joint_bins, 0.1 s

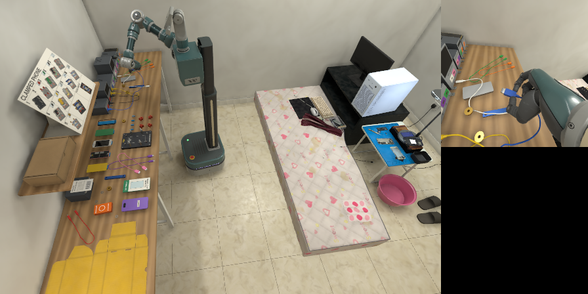R joints 120 44 -141 117 -94 101 19, 434 -322 170, 26 -31 -92, -63 -77 8, 4, tips 20 33 106, 21 60 108, 6 46 63, -10 43 56, -22 42 50. Torso joints 701. Base. Camera 194 1417 1305, -15 -58 -80, -96 27 -1

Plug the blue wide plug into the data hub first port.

112 132 135 122 107 124 115 0 128 130 127 128 126 127 128 128 128 128 128 128 128 128 128 128 128 128 128
